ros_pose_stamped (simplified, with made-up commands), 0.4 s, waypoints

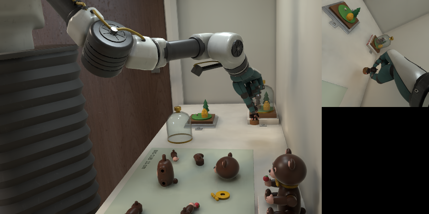R 458 -518 106, 16 -31 -94, 88 47 0, 8, tips 15 31 124, 16 64 125, 6 45 63, -10 42 57, -22 41 51. Base. Camera -344 -1028 371, 64 73 -25, 73 -67 -9
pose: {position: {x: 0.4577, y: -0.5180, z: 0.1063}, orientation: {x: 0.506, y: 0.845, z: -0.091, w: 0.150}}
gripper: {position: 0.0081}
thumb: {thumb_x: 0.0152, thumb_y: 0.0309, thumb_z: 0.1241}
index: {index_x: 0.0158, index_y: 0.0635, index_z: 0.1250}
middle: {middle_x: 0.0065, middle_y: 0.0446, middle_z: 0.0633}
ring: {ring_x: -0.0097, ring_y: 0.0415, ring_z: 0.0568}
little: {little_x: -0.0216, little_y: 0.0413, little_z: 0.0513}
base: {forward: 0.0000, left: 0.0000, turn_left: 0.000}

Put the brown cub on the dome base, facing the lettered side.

pose: {position: {x: 0.4694, y: -0.4594, z: 0.1186}, orientation: {x: 0.695, y: 0.697, z: -0.121, w: 0.127}}
gripper: {position: 0.0000}
thumb: {thumb_x: 0.0163, thumb_y: 0.0454, thumb_z: 0.1191}
index: {index_x: 0.0179, index_y: 0.0490, index_z: 0.1201}
middle: {middle_x: 0.0065, middle_y: 0.0452, middle_z: 0.0626}
ring: {ring_x: -0.0105, ring_y: 0.0422, ring_z: 0.0560}
little: {little_x: -0.0213, little_y: 0.0413, little_z: 0.0512}
